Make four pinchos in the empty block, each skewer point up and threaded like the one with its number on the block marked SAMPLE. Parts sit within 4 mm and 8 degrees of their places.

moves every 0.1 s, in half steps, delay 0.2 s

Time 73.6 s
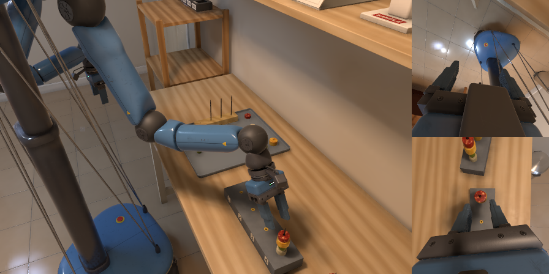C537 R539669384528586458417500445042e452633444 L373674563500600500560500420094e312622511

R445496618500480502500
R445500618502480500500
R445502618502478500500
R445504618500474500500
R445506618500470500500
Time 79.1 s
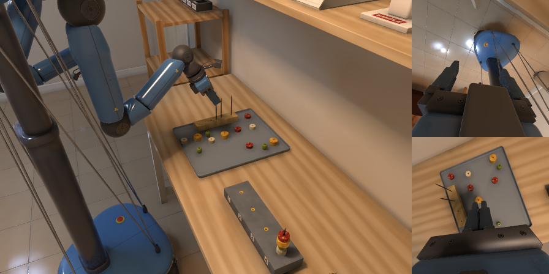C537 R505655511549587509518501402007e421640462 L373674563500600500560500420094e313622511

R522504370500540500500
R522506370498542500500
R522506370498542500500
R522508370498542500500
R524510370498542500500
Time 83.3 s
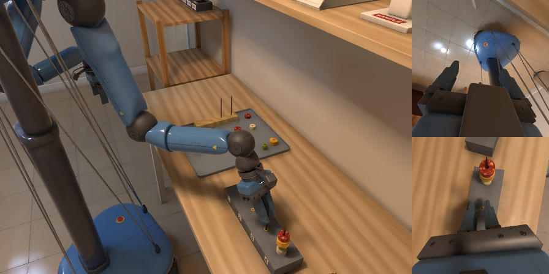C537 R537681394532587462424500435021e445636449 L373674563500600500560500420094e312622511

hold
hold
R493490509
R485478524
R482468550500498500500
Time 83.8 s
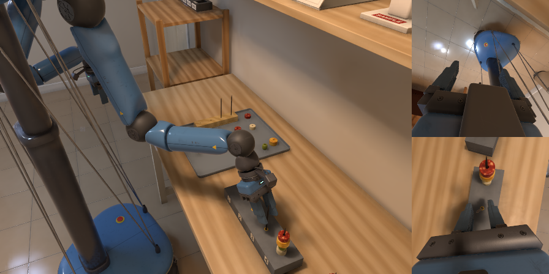C537 R537681394533587462424500435034e445636449 L373674563500600500560500420094e312622511

R482460576500492500500
R493466604500482500500
R507478624500472500514
R520488631500464500500
R528496632502462500500
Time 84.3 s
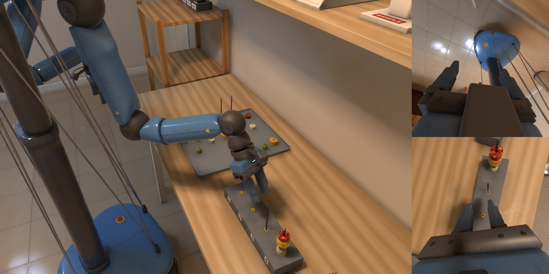C537 R533672411535586464429500430034e438638455 L373674563500600500560500420094e312622511

R532502633502464500500
R534504633500466500500
R536506633500468500500
R538510632502468500500
R540514632502470500500
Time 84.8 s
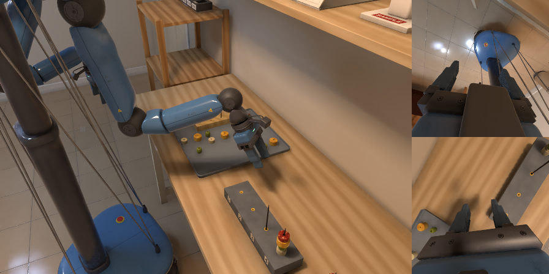C537 R540671447545586477456500410048e436639460 L373674563500600500560500420094e312622511

R540518630502472500500
R540524628502474500500
R541532624500476500500
R540544614500480498500
R540554600502484498500
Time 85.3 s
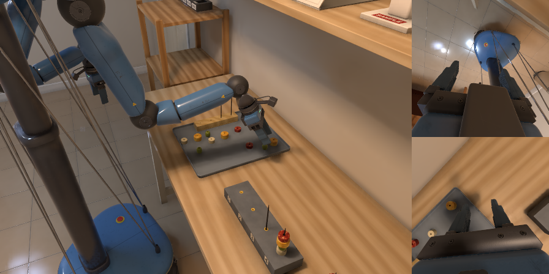C537 R549675479549587489479500402048e445636468 L373674563500600500560500420094e312622511

R533556573502486500500
R527554546502490500500
R518544520500494500500
R509528505
R502512500
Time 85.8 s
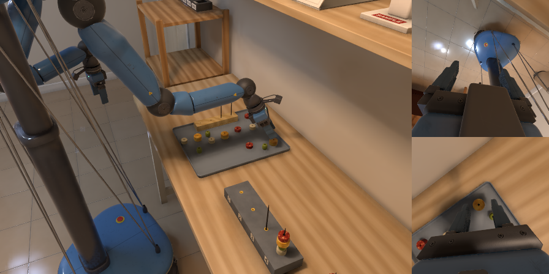C537 R560690506550587498495500400048e457630476 L373674563500600500560500420094e312622511

R500502500
hold
hold
R502502500
R504506500
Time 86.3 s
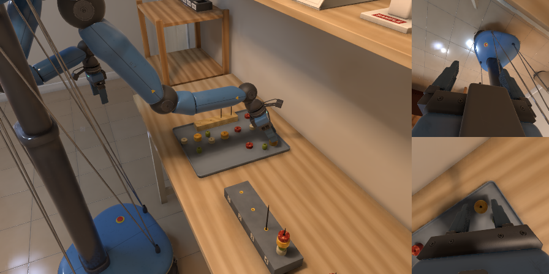C537 R561694507550587498496500400048e459629477 L373674563500600500560500420094e312622511

R504510500
R502510498
R502510498
R504510500
R504510500
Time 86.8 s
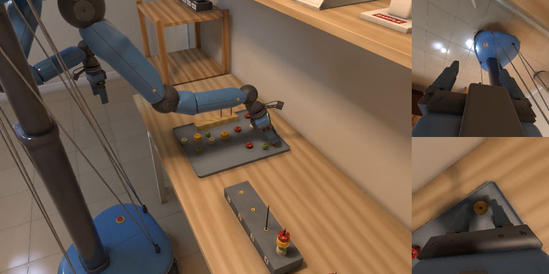C537 R562696506550587498497500400048e460629478 L373674563500600500560500420094e312622511

R502510500
R502510500
R504510500
R504506500
hold
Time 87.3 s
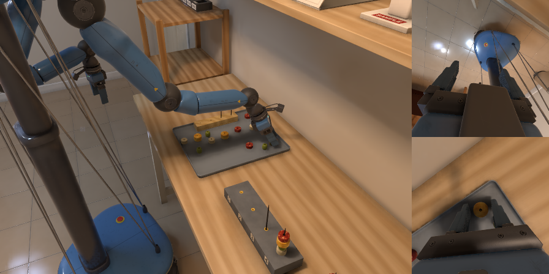C537 R563699507550587498497500400048e462628478 L373674563500600500560500420094e312622511

R500500500
R498500500502500500482
hold
hold
hold
hold
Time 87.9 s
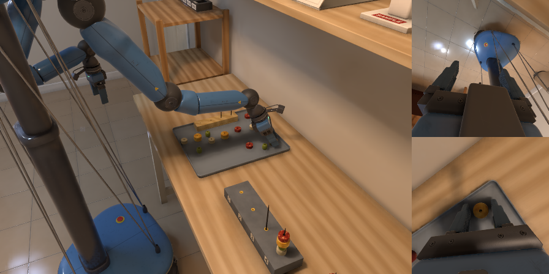C537 R563700507550587499497500400048e462627478 L373674563500600500560500420094e312622511

hold
R500486498
R499468496
R492446485498504500500
R484428468498510500500
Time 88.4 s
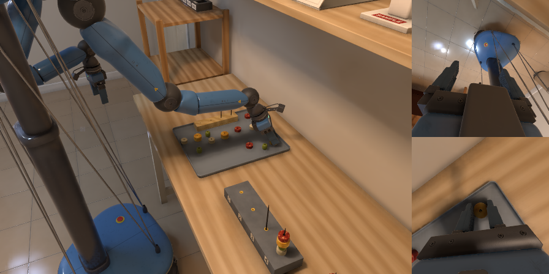C537 R563698506550587499496501400031e462628478 L373674563500600500560500420094e312622511

R469422440500514500500
R458428416500518500500
R450440401500520500500
R447450393500522500500
R445460388500524500500
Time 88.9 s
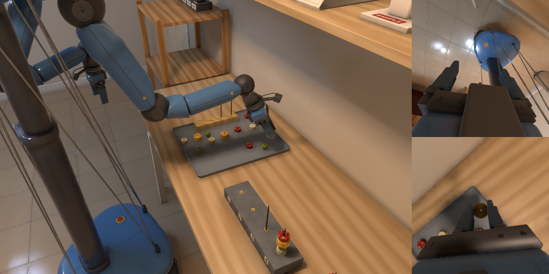C537 R555679492550587493485500401031e452633472 L373674563500600500560500420094e312622511

R445466388498528500500
R444470386498530502500
R442470384500532502500
R442472384500534500500
R444476384498536500500
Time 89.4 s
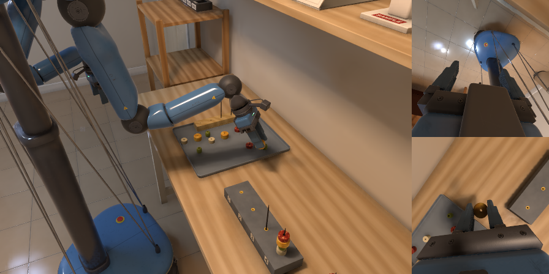C537 R540668461546587481461501408031e437638463 L373674563500600500560500420094e312622511

R446478380498540502500
R451476379500542502500
R460480382500540500500
R473486390498534500500
R492492406498526502500
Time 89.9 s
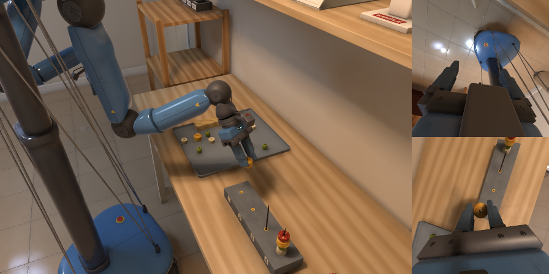C537 R525661429537587466431501427031e430640459 L373674563500600500560500420094e312622511

R507498426500516502500
R512502451500508500500
R511502473
R505500489
R500498496498500500500
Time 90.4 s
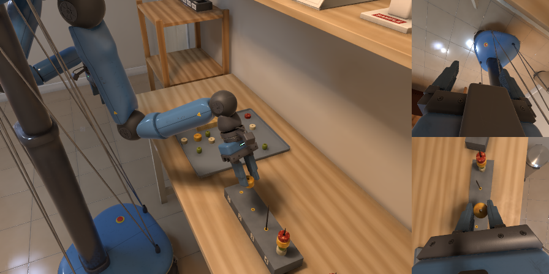C537 R525660409530587461420501440031e436639455 L373674563500600500560500420094e312622511

R500498500
hold
R502500496
R519502478
R535502458
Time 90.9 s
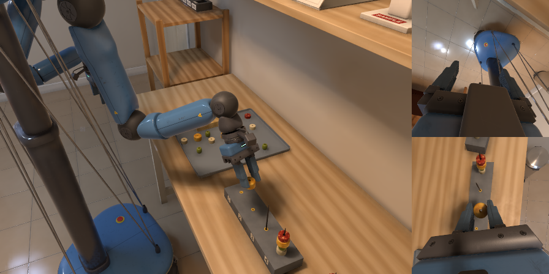C537 R525660408530587460420500440031e437638455 L373674563500600500560500420094e312622511

R543502449
R543504449
R533506462
R519508476
R509510489
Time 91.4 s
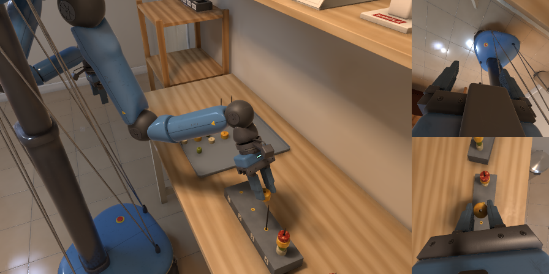C537 R535661396530587460420500440031e446635449 L373674563500600500560500420094e312622511

R502512496
R500516500
R500522500
R500542496
R499560494
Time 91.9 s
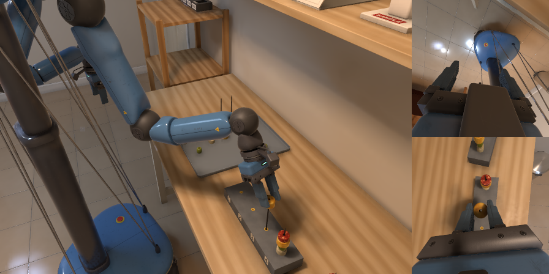C537 R537665394530587460420500440031e448635448 L373674563500600500560500420094e312622511

R499568496
R500568500
R500566500
R500562500500500500515
R498542500
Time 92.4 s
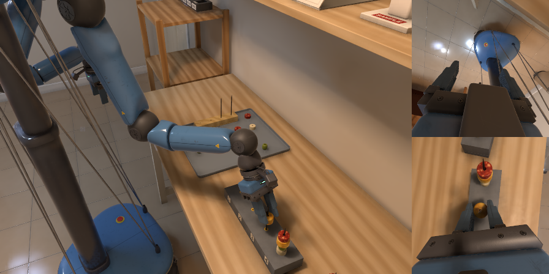C537 R537680393530587460420500440031e446635448 L373674563500600500560500420094e312622511

R500518500
R500504500
hold
hold
hold
hold
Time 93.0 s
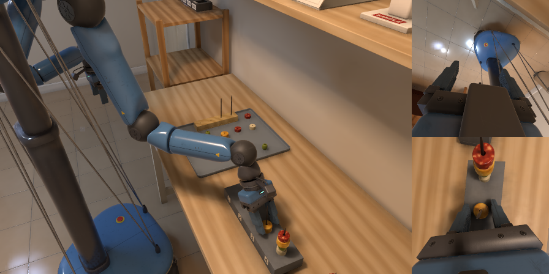C537 R537690393530587460420500440046e446635448 L373674563500600500560500420094e312622511

R493490509
R485480522
R472466547
R461458572
R454460595
R454466613500498500495
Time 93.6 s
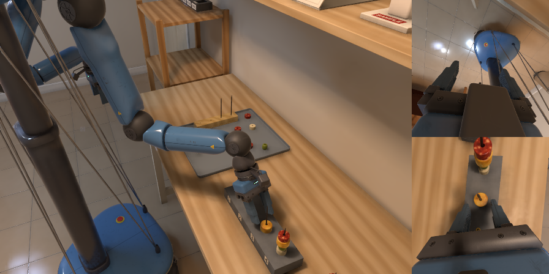C537 R533685401530587460420500440046e442637451 L373674563500600500560500420094e312622511

R457474620500500500500
R459480620
R461486622502504502500
R460488624
R460490624502502500500
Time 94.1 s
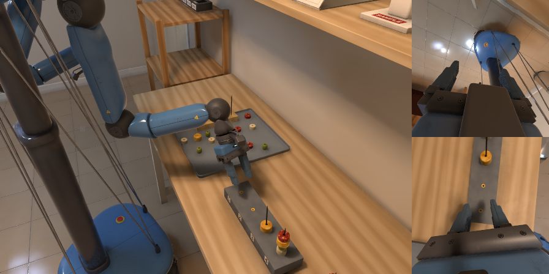C537 R520676432530586460420500440041e425640460 L373674563500600500560500420094e312622511

R460492624
R462494626
R462498626500498502500
R464502627500494502500
R464508627502494500500
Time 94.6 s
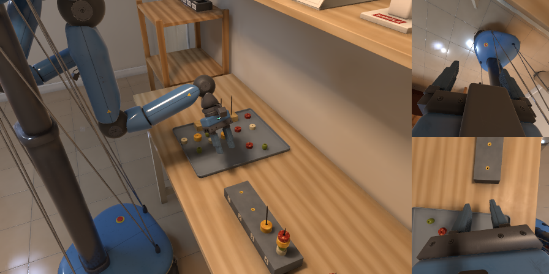C537 R509674466530586459419500441041e419640461 L373674563500600500560500420094e312622511

R466516627502492500500
R467526623502492502500
R472542613
R477556600502498500500
R485562571
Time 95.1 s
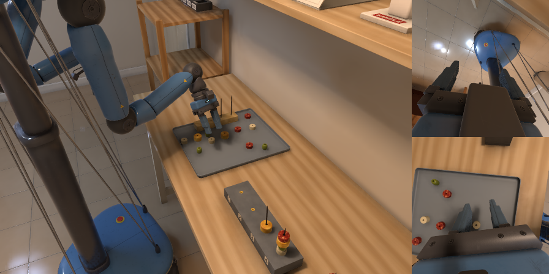C537 R501677496532586461423500437041e424640466 L373674563500600500560500420094e312622511

R493560541
R500546518
R501530504
R502514498
R500504500
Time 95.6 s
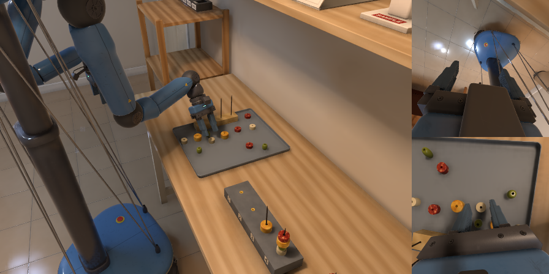C537 R497693513532586461423500436041e429639473 L373674563500600500560500420094e312622511

hold
hold
R504512497
R509526493
R507530493
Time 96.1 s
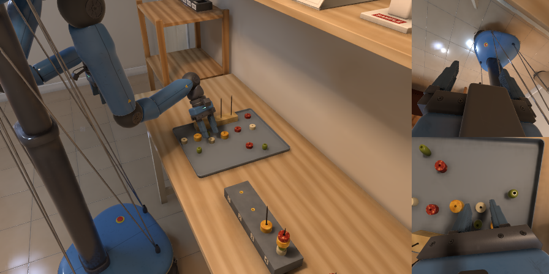C537 R498694513532587462423501436041e429639473 L373674563500600500560500420094e312622511

R502524496500500500483
R500516500
hold
R500500500
hold
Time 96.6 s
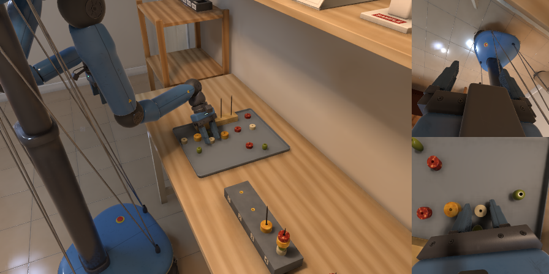C537 R499701512532587462423500436041e429639473 L373674563500600500560500420094e312622511

hold
hold
R500500500
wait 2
R500486500
R500468496
R504444480
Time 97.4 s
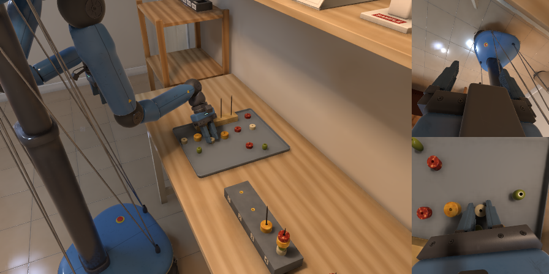C537 R499700512532587462423500436026e429639473 L373674563500600500560500420094e312622511

R507426463
R512424433
R518430405
R522440390498502500500
R523450382498504500500
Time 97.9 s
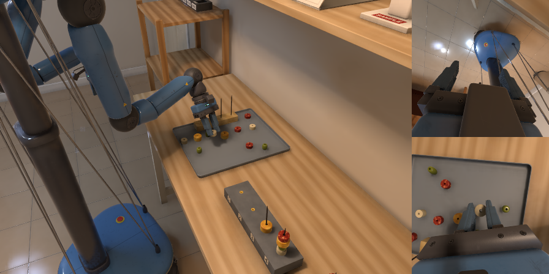C537 R501683501532587462423501436026e426640468 L373674563500600500560500420094e312622511

R523458378498504500500
R523464378498504500500
R523466378498504500500
R524468376
R526470376
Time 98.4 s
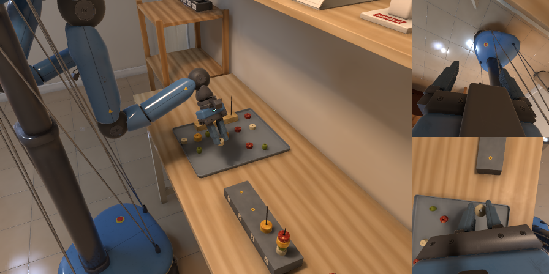C537 R507671471531587461421500438026e419640461 L373674563500600500560500420094e313622511

R528472376
R532474375
R534478377498502500500
R537482382
R536486392
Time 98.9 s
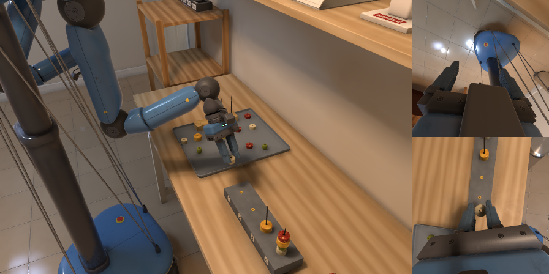C537 R515663434530587461421500439026e421640460 L373674563500600500560500420094e312622511

R536492410
R533496432500502498500
R524500455
R515502474
R507502489
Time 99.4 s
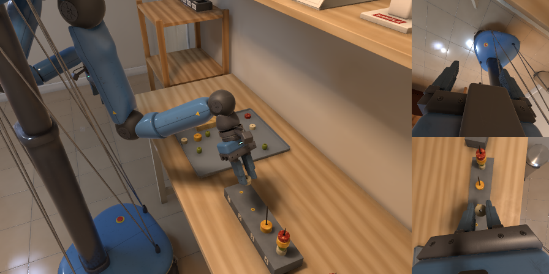C537 R524661410530587461420501440026e435639456 L373674563500600500560500420094e312622511

R502498498498500500500
hold
R500500500
R503500494
R515500476
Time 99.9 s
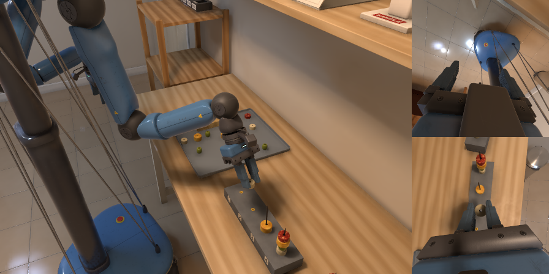C537 R526661408530587460420500440026e437638455 L373674563500600500560500420094e312622511

R532502458
R539504448
R537504446
R529506459
R519508474
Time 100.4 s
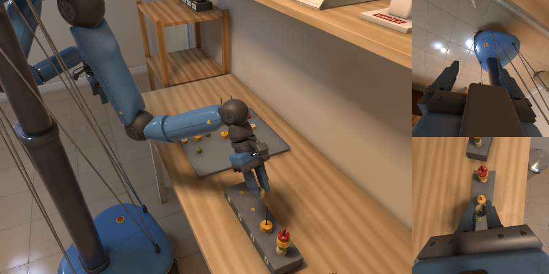C537 R532662398530587460420500440026e443637451 L373674563500600500560500420094e312622511

R508510487
R500512496
R500516500
R500524500
R504546500
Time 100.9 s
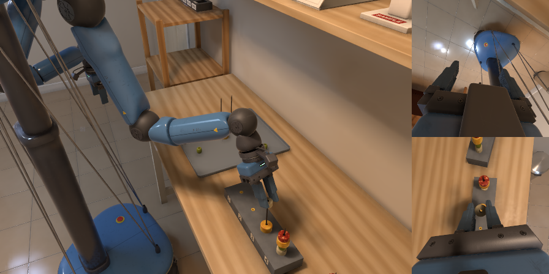C537 R536664393530587460420500440026e448635448 L373674563500600500560500420094e312622511

R508568501
R506576501
R502572500500500500513
R500548500
R500520500
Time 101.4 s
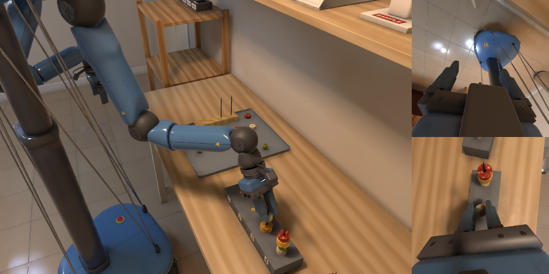C537 R537679393530587460420500440026e447635448 L373674563500600500560500420094e312622511

hold
hold
hold
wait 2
R493492509
R485480522
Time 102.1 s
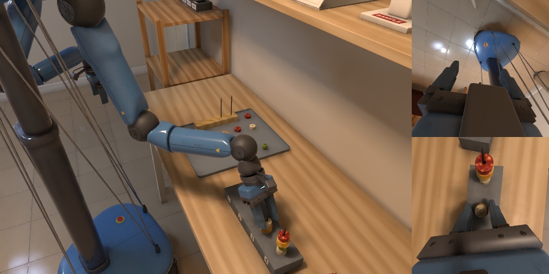C537 R537685393530587460420500440039e446635448 L373674563500600500560500420094e312622511

R478468546500498500500
R473460569500492500500
R478464596500482500500
R483472617500474500505
R490482626500468500500
